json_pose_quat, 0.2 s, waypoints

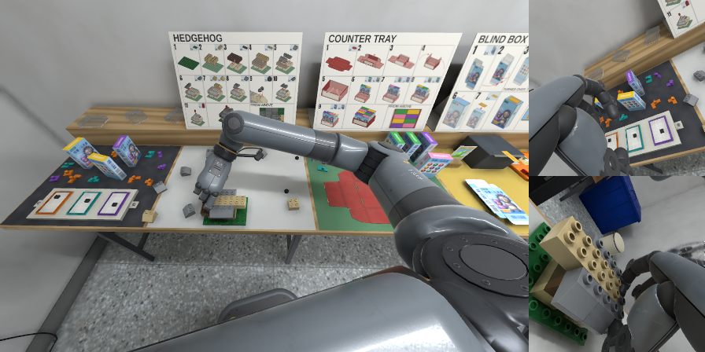R 438 75 54, 10 48 -87, -90 41 12, 15, tips 17 25 107, 26 67 109, 6 45 64, -14 43 57. L 397 386 304, 1 -1 -100, -100 -2 -1, 22, tips 18 -20 107, 26 -73 109, 6 -44 75, -13 -40 67. Head -14 51. Camera 123 -19 498, 62 -15 -77, -24 -97 0
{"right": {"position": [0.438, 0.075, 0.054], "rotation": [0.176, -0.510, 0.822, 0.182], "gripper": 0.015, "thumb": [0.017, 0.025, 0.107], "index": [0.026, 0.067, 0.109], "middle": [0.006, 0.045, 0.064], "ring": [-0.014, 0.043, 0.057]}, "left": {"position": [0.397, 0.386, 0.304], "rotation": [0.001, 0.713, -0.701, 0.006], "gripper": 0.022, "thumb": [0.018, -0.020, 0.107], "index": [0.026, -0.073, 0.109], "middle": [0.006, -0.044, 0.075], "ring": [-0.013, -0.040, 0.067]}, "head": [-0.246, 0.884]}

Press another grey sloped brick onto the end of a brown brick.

{"right": {"position": [0.438, 0.075, 0.045], "rotation": [0.177, -0.510, 0.822, 0.184], "gripper": 0.000, "thumb": [0.019, 0.039, 0.102], "index": [0.025, 0.052, 0.102], "ring": [-0.013, 0.043, 0.057]}, "left": {"position": [0.399, 0.386, 0.304], "gripper": 0.023, "index": [0.026, -0.072, 0.109], "middle": [0.006, -0.044, 0.074]}}
